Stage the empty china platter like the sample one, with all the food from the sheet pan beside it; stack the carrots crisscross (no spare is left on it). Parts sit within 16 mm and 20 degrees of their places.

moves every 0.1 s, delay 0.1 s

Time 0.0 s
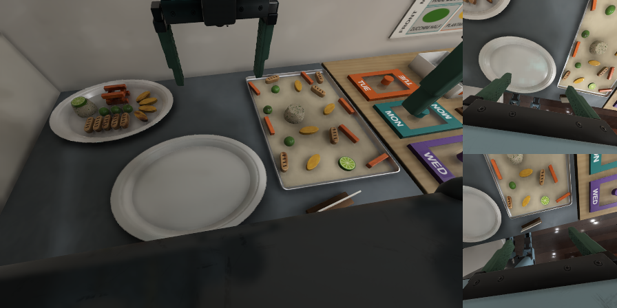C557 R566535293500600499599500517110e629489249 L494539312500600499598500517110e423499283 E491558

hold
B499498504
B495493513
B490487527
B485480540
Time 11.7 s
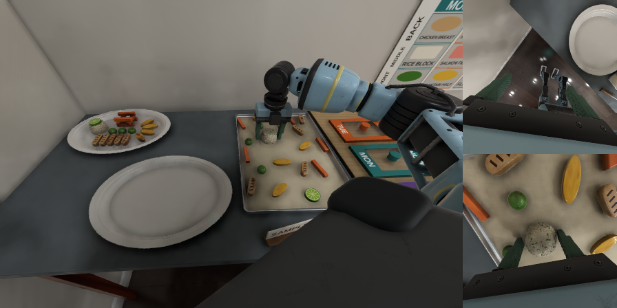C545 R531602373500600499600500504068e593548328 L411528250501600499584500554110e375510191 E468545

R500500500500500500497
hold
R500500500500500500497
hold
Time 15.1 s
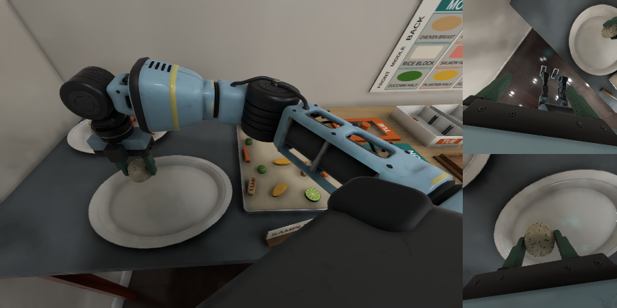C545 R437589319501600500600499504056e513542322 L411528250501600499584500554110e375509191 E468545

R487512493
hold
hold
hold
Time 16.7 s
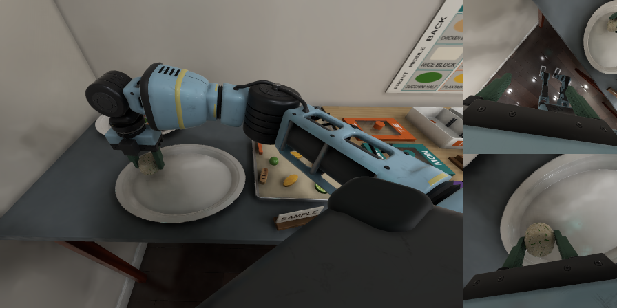C545 R440594332500600500600500496056e517544325 L411528250501600499584500554110e375509191 E468545

R503500504
hold
hold
hold
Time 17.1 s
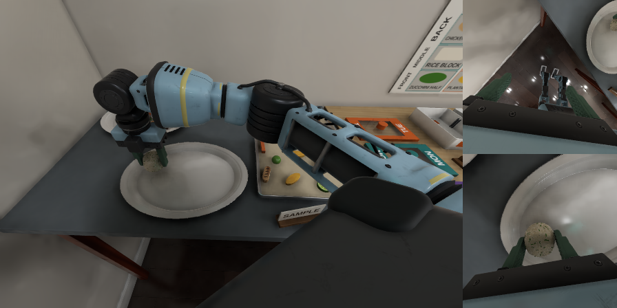C545 R442594334500600500600500495056e518544326 L411528249501600499584500554110e375509191 E468545

hold
R500501499
R499507499
R499514498
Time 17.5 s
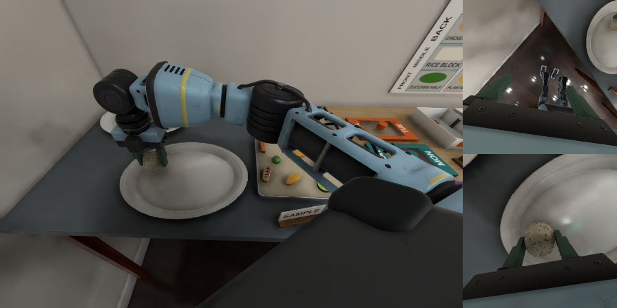C545 R442594334500600500600500495056e518545325 L411528250501600499584500554110e375509191 E468545

R499516498
R500513499
R500509500
R500507500
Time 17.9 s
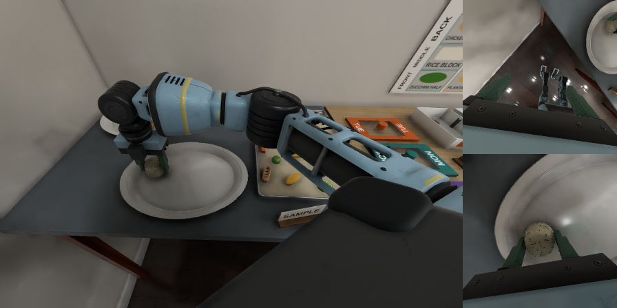C545 R441600333500600500600500495056e518548325 L411528249501600499584500554110e375509191 E468545

R500504500
R500502500500500500512
hold
hold
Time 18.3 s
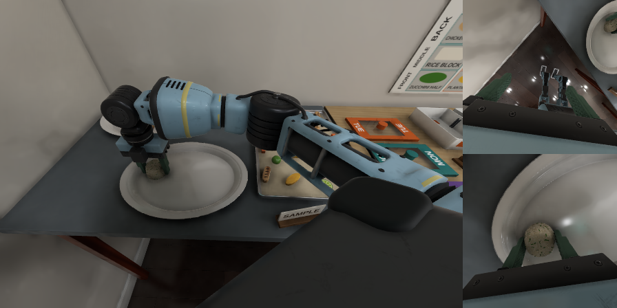C545 R441602333500600500600500495061e518549325 L411528250501600499584500554110e375509191 E468545

hold
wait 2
R500492500
R500484500
R500479500
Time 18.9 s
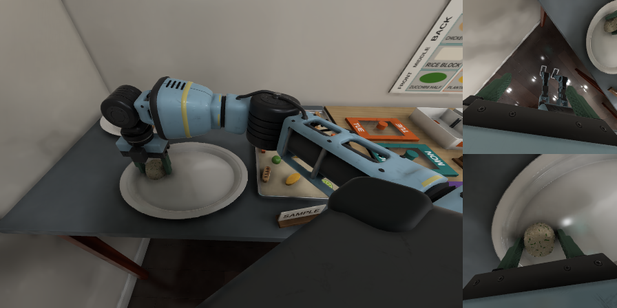C545 R441600333500600500600500495068e518547325 L411528249501600499584500554110e375509191 E468545

R502476500500500500479
R510473499
R521473498e522485511
R535479497
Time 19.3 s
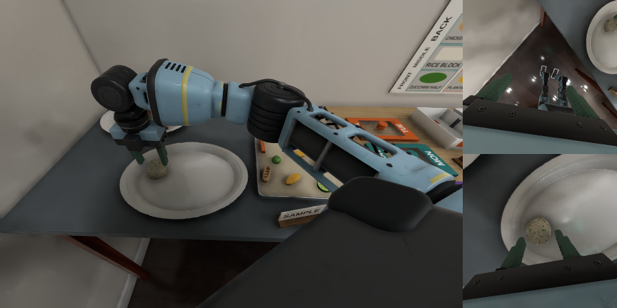C545 R443590333500600500600500495053e520544326 L411528250501600499584500554110e375509191 E468545

R545487496
R550493495
R550497495
R550500494
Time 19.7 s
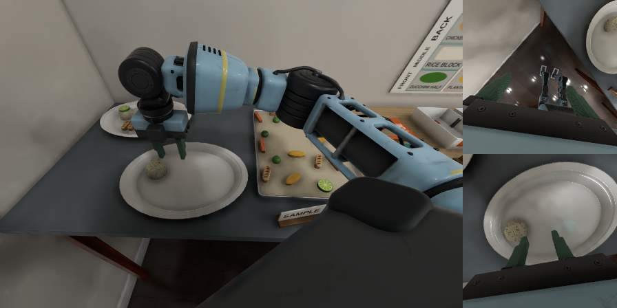C545 R461583331500600501600500495047e538541333 L411528249501600499584500554110e375509191 E468545

R551501494
R551501495e550500502
R551501495
R551501495
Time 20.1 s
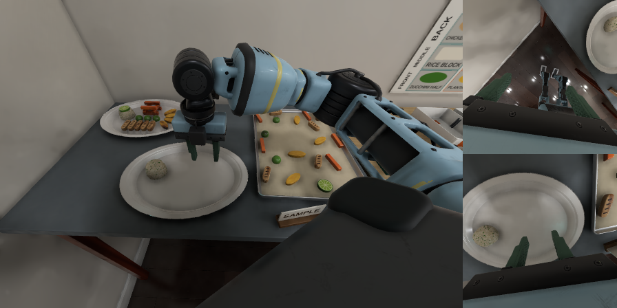C545 R483583329500600500600500495047e559543336 L411528249501600499584500554110e375509191 E468545

R551501495
R550500495500500500500
R550501495
R550500495
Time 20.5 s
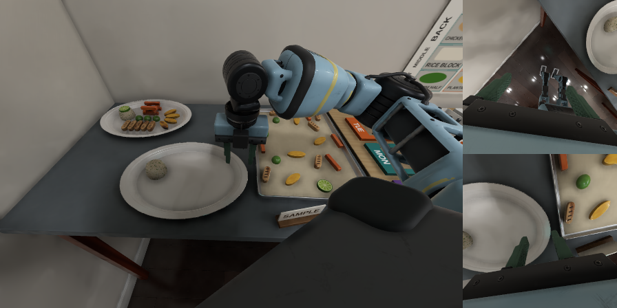C545 R506584327499600500600501495047e582544333 L411528250501600499584500554110e375510191 E468545

R551500495
R551500495
R551500495
R551501494
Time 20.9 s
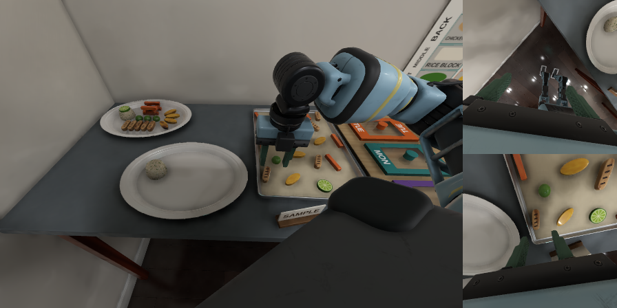C545 R528584325499600500600501495047e604543322 L411528250501600499584500554110e375510191 E468545

R550502495500500499500
R549505495
R547510495
R539516496e527495459
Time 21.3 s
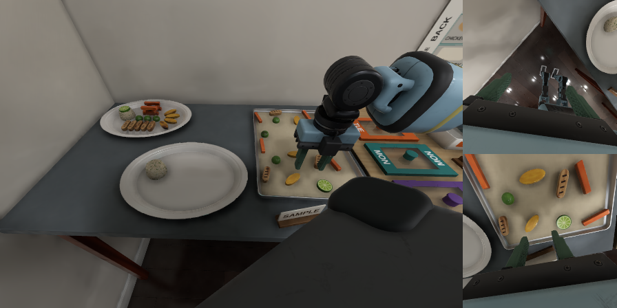C545 R550585323500600500600500495047e625540304 L411528250501600499584500554110e375510191 E468545

R528519498
R514513499
hold
hold
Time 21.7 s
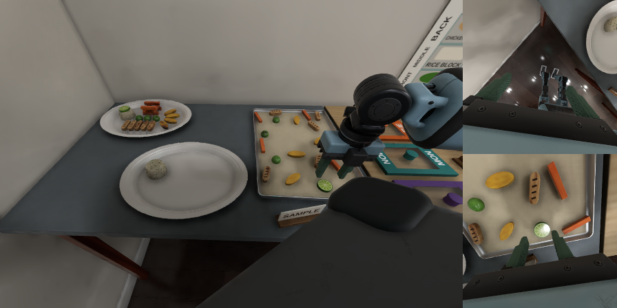C545 R563591322500600500600500495047e633538290 L411528249501600499584500554110e375509191 E468545

hold
hold
hold
R502510499
R503520498
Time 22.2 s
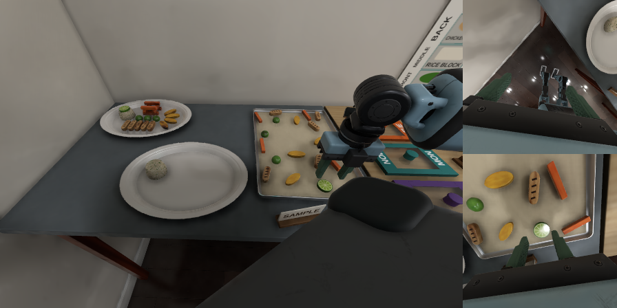C545 R563591322500600500600500495047e633538290 L411528249501600499584500554110e375509191 E468545

R503522499
R501518500
R500513500
R500509500
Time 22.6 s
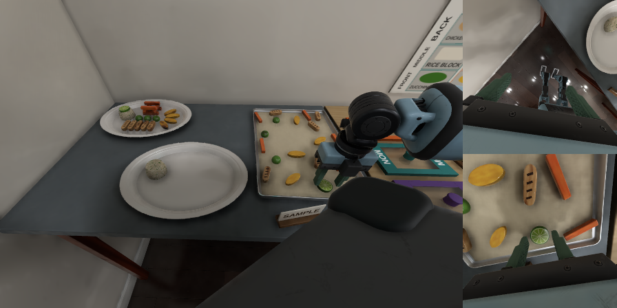C545 R564601321500600500600500495047e634537290 L411528249501600499584500554110e375509191 E468545

hold
R500501500
hold
R500500500500500500497
R500500500500500500496
hold
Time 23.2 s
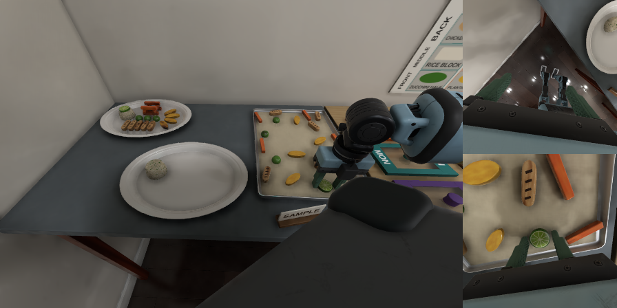C545 R564602321500600500600500495047e634537290 L411528249501600499584500554110e375509191 E468545

hold
R500500500500500500497
hold
R500500500500500500497
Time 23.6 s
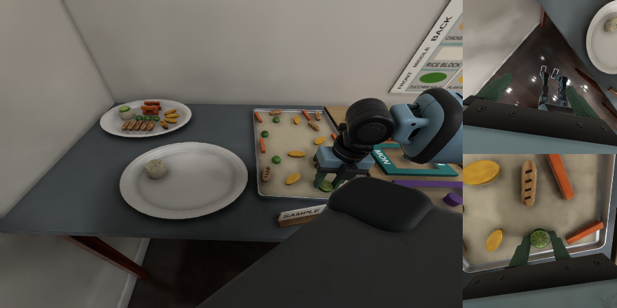C545 R564602321500600500600500495039e634537290 L411528249501600499584500554110e375509191 E468545

hold
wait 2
R500490500
R499480500500500499500
R494471500500499499500
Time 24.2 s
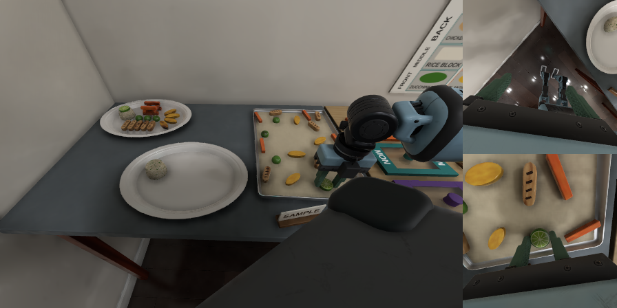C545 R564599321500600500600500495038e634537289 L411528249501600499584500554110e375509191 E468545

R486467501499498500500
R473469503499498500500
R460476505500497500500
R451486506500497500500
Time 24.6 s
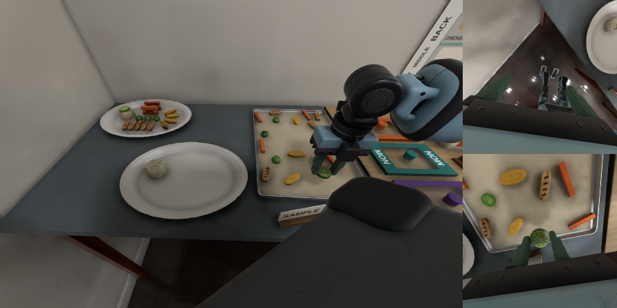C545 R552585322500600500600500499038e626539302 L411528249501600499584500554110e375509191 E468545

R449494506500497500500e457506549
R449498505500497500500
R448499505500497500500
R448501505500497500500
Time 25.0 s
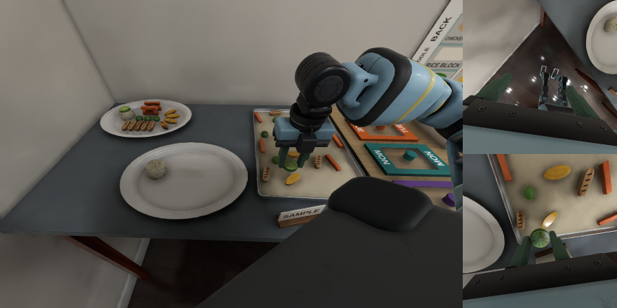C545 R530584325501600500600499503038e605542322 L411528250501600499584500554110e375510191 E468545

R448501506500497501500
R448500506500497501500e450501523
R449500505500497500500e449499519
R448500505500497500500e449500516
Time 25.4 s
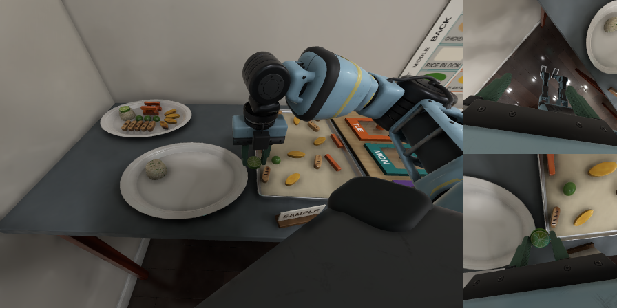C545 R510584327501600500600499507038e588544331 L411528250501600499584500554110e375510191 E468545

R448501505500497501500e449501511
R448500506500497501500e449500507
R449499506500497501500e451498504
R449501505500497500500
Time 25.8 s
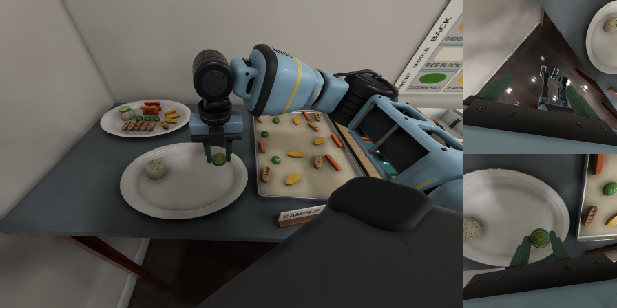C545 R487584329501600499599499512038e565543336 L411528250501600499584500554110e375509191 E468545

R448500506501497501500
R449500506501497501500
R449501505500497500500
R449502505500497500500
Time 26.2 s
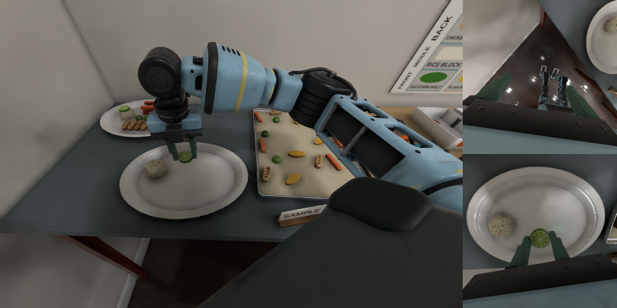C545 R464583331501600499599499516038e543542334 L411527249501600499584500554110e375509191 E468545

R451504505500497501500
R458507505501497501500
R467510504501497501500
R482507503
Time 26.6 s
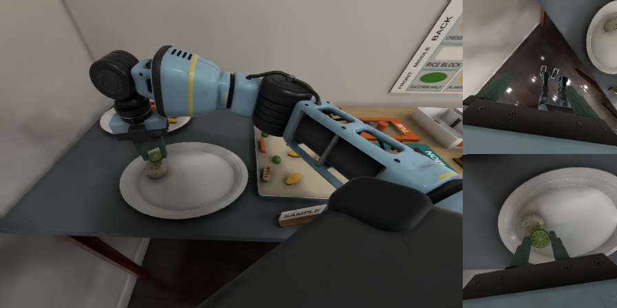C545 R444586332501600500598499520038e522542327 L411528249501600499584500554110e375509191 E468545

hold
hold
hold
R500506501e502498501
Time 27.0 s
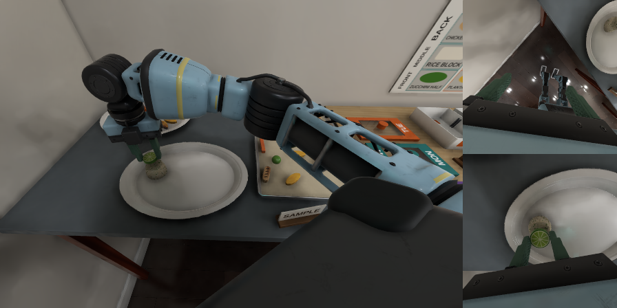C545 R441587333500600500598500521038e517542325 L411528249501600499584500554110e375509191 E468545

R501512502e502502501
R501512502
R500511501
R500509500
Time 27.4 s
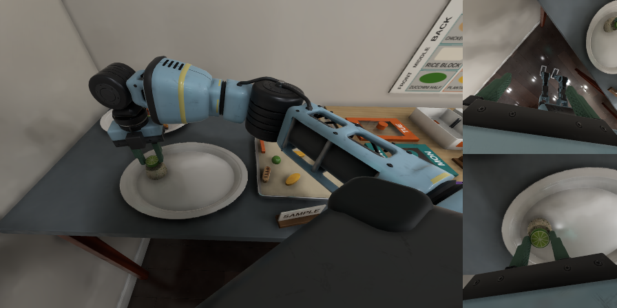C545 R442592334500600500598500521038e518543325 L411528250501600499584500554110e375509191 E468545

R500506500
R500503500
R500501500500500500511
hold
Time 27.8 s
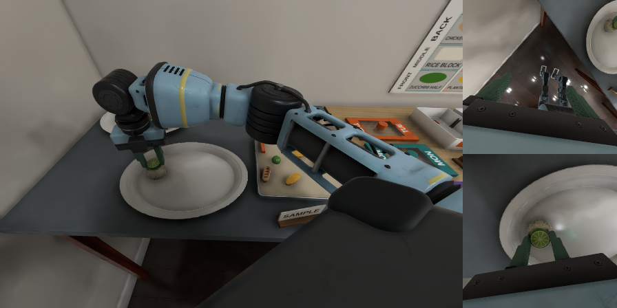C545 R442594334500600500598500521038e518545325 L411528250501600499584500554110e375509191 E468545

hold
hold
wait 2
R500493500
R503485500500500501471
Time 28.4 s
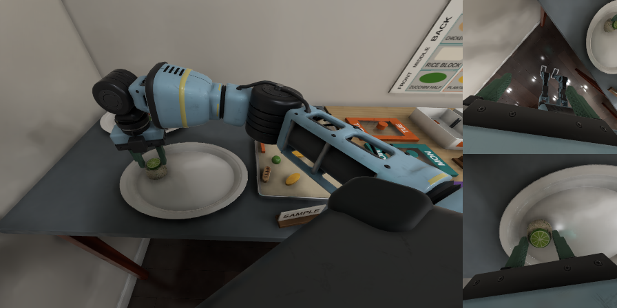C545 R442594334500600500598500521049e518545325 L411528250501600499584500554110e375509191 E468545

R516483501
R532487502
R544492503
R552497503e551501517
